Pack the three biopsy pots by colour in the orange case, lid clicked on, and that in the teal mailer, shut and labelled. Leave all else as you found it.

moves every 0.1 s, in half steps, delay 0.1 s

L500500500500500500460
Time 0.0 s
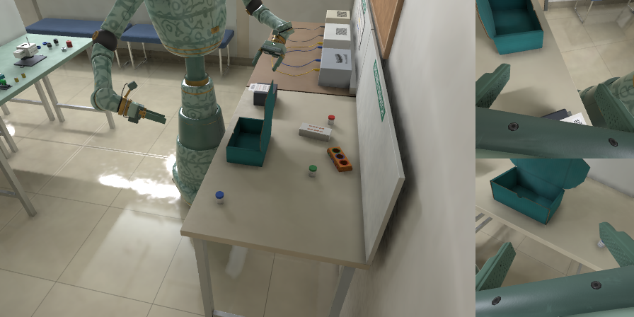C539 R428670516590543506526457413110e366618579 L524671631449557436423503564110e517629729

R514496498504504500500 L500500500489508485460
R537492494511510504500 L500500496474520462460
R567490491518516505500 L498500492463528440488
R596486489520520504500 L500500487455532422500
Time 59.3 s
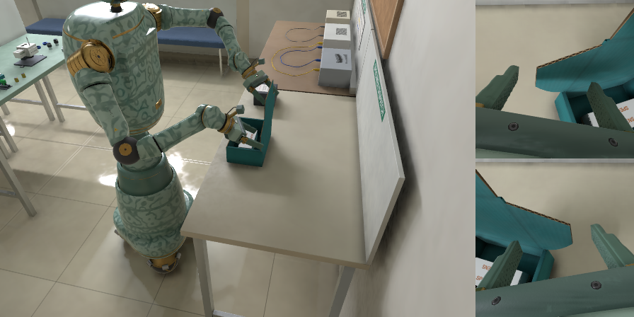C539 R518687505580558517521500402089e409668469 L534687579564557450438500421085e469626664

R504508514500500500475 L496508486500500500475
R484502508e489510505 L484500499
R472500502500500500478 L475500512500500500478
R467498504 L467500511
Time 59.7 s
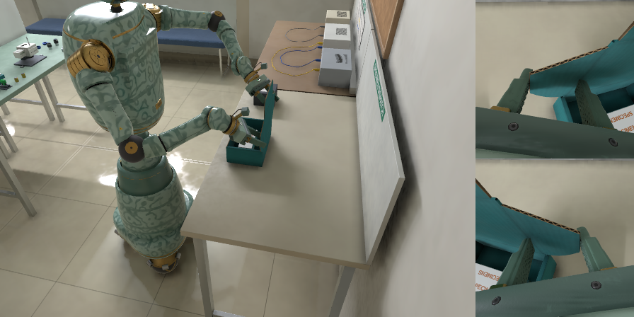C539 R518689506580558516520499402045e407670470 L534689578565558451439501420044e468627665

R468500526502498499485 L460500490498502501485
R475498531 L461500483
R478498539501502502500 L464498475500498500500
R485490535499514507500 L470490474503486505500
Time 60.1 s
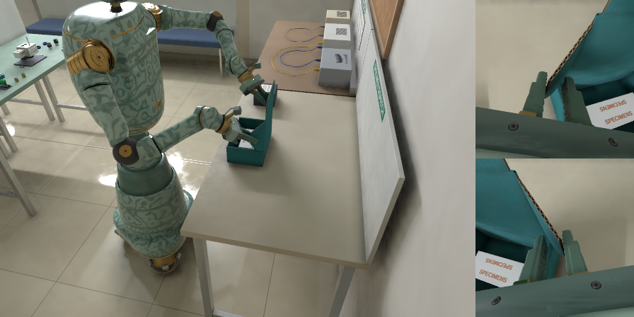C539 R511689511580558517520500402022e404672471 L526689577565558450439500421021e467629666

R492484530499528512495 L479484474507472510495
R496486526498546510500e530532594 L485486476506454508500
R499492522499558507496e527536617 L488494479503442505496
R499496516499548503500 L491498486501454502500
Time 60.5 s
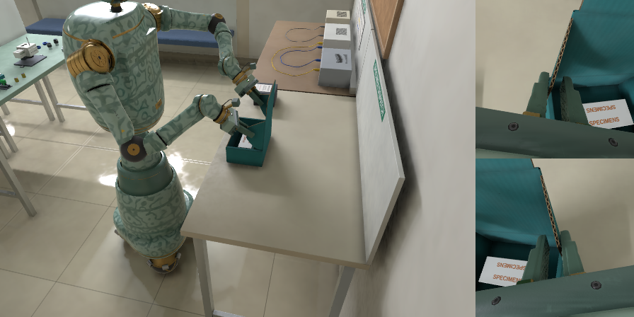C539 R510687517578563497496500400013e409678489 L522687572572563469461500408013e471632655

R498494510500528500487 L494496492500474500487
R498496505500512500500 L496496495500488500500
hold
hold
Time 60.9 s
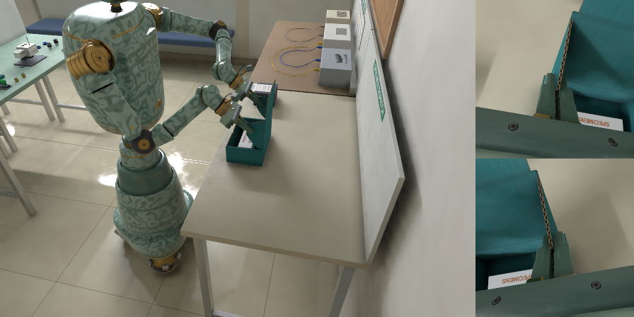C539 R510687519575564483478500403002e411680496 L522687570575563483478500402002e472634650

R500498500
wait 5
L497498499500500500500
hold
hold
hold
R495502503499500494500 L494502501499500494500
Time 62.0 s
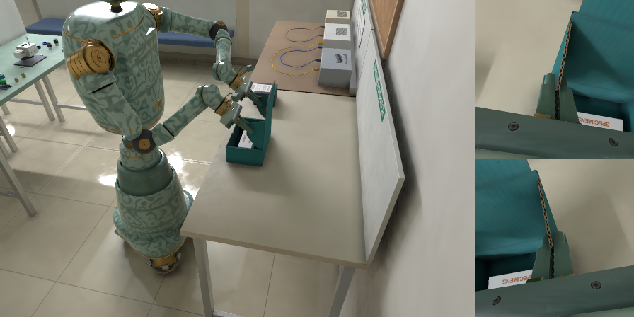C539 R510687519575564483478500403002e411680496 L521687570575563483478500402002e472634650

R488504503497500488500 L490504502497500488500
R482510504496500482500 L482510504496500482500e492518506
R477512506495500476500 L477514506495500476500
R472520506493500470500 L472520506494500472500
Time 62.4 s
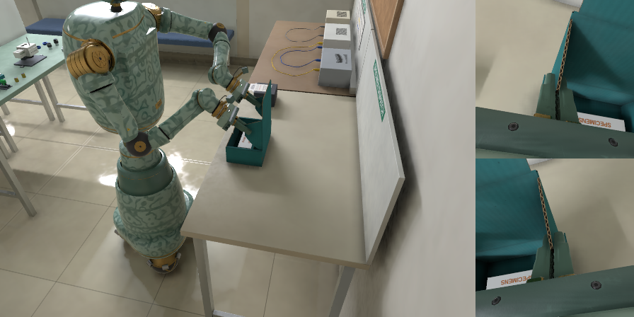C539 R507688519583553481477500403002e404682492 L518689571583552481478500402002e470639651

R472524506492500468500 L473526508494500468500
R472530506491500467500 L473532508494500468500
R475532507491500467500 L475536507494498468500
R478536506493500470500 L478540506493498470500
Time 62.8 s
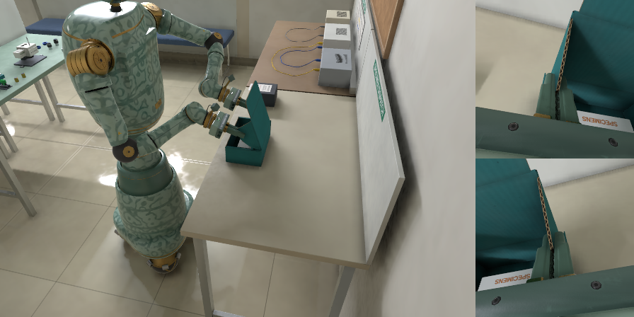C539 R501694521594527478477500403002e393684488 L513694572594527478478500402002e465650651

R482536504494500472500 L482540504495500474500
R486534504494500477500 L486538504496500478500
R491530504496500482500 L490534502496500482500
R495524503498500490500 L495528503499500487500
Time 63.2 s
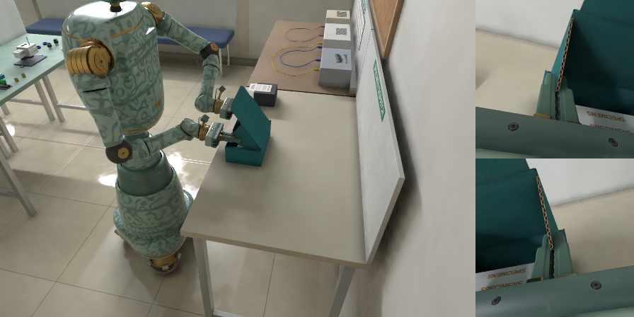C539 R498699522597505477477500403002e389686490 L510700573597505478478499403002e460660647

R497518503499498494500 L496522502500500496500
L498516501501500502500
hold
hold
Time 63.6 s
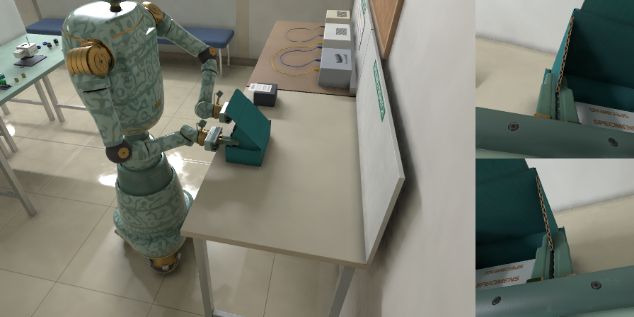C539 R497701522597500477477500403002e388686491 L509701573597500478478499403002e458662646

L500508500503500505520
hold
R501504502
hold
L496500502
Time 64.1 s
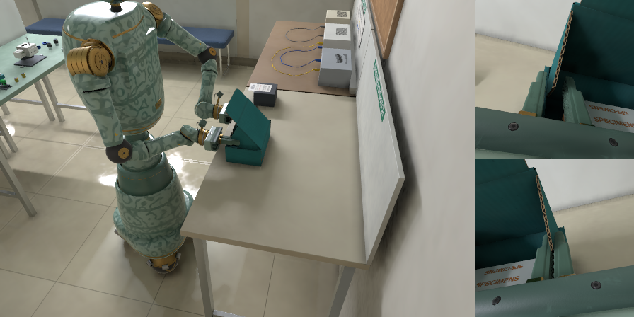C539 R497701522598501478478500402002e388686490 L509702573597502478478500403022e458662646

L479496507e500500509
L458490515e493504519
L453486522
L458484524502502504500
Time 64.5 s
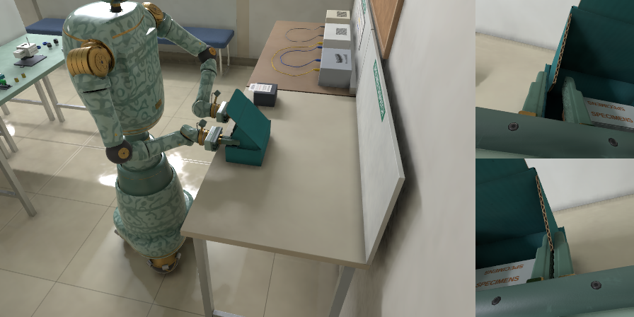C539 R497701522598501478478500402002e388686490 L503701575597503478478500403022e457662650

L471474518502506510500
L478462506503510516500
L477446478506512522500
L469434448508516527495e531460495
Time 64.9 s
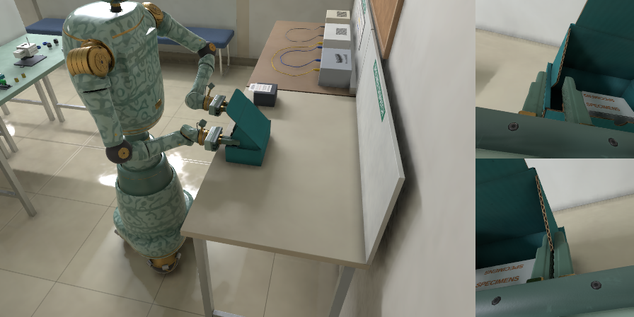C539 R497701522598501478478500402002e388686490 L497695577595512473473500404022e459657657

L462426432511518528500e536460479
L457420431512522530486
L456416439514524531500
L463414442515526533495
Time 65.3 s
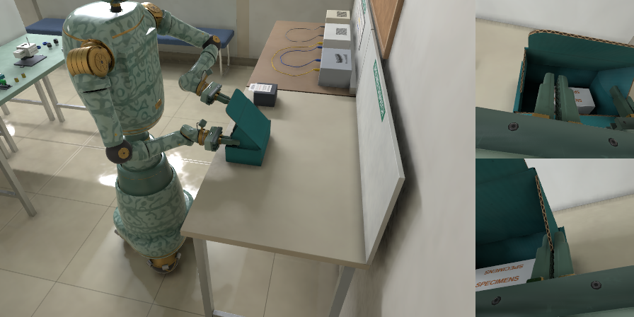C539 R497701522598501478478500402002e388686490 L488679564586535462459500409003e466648652

L486422440518524534500
L510432436520522533500
L535456433519518531500
L550480437517514527500
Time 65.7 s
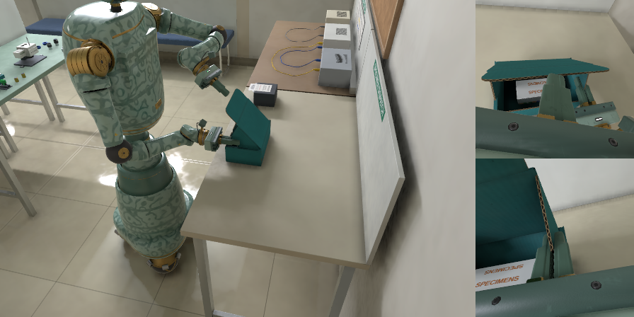C539 R497701522598501478478500402002e388686490 L487663551568558455444501417000e474633643

L546510452514510522500
L530536471512508517500
L497552493503504507500
L467554509497500497500
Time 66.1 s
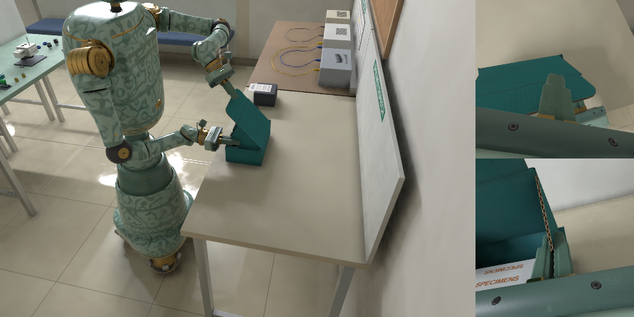C539 R497701522598501478478500402002e388686490 L495666541555572457438500421000e476630637

L459550512494500492500
L467548509494500492500
L478552506494500492500
L486556504494500492500
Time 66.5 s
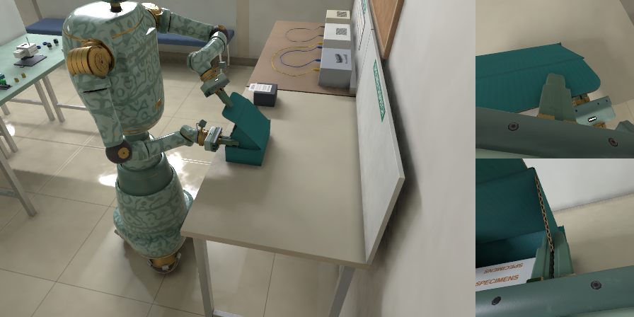C539 R497702522598501478478500402002e388686490 L487676543559566453438500422000e473639639

L495554503492500493500
L503552501491500491500
L511546499494500492500
L513538500497498495500
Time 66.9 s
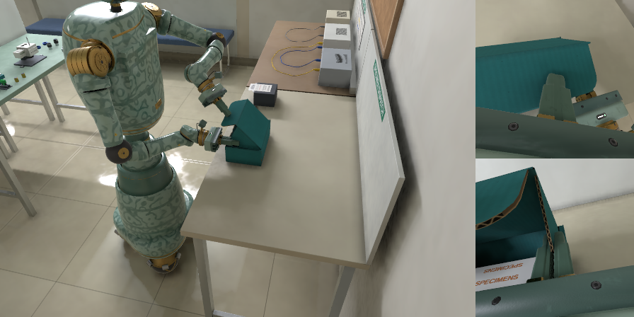C539 R497702522598501478478500402002e388686490 L487685543563558449438500422000e469647641

L512526501498498496500
hold
L495498503502500504500
L485484505506500508500
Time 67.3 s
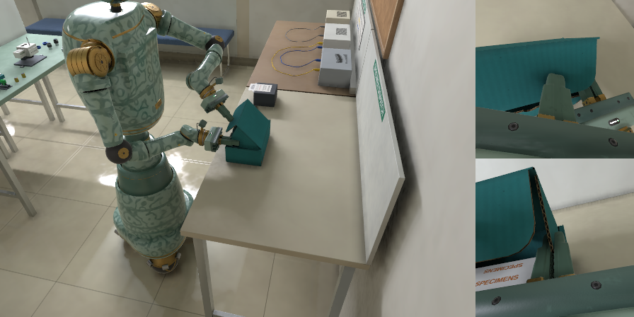C539 R497702522598502478478500402002e388686490 L489689543565556449438500422000e469648641

L485476505506500508500
L486474504506500508500
L493484503
hold
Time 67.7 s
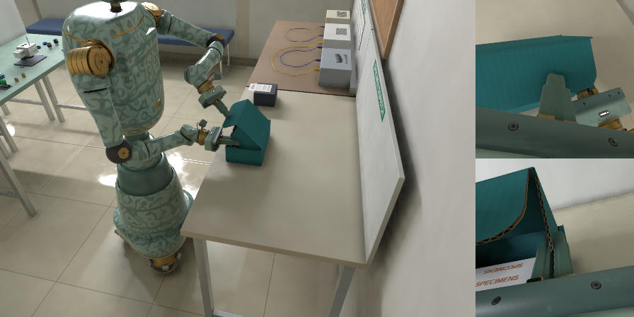C539 R498702522598502478478500402002e388686490 L486684544562562451438500422000e470645641

hold
hold
hold
L503500501
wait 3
R500500500500500500520
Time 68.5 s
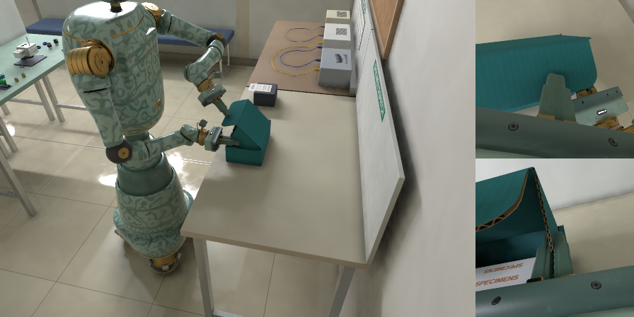C539 R498702522598502478478500402002e388686490 L486684544561562451438500422000e470645641

hold
hold
hold
R486496502
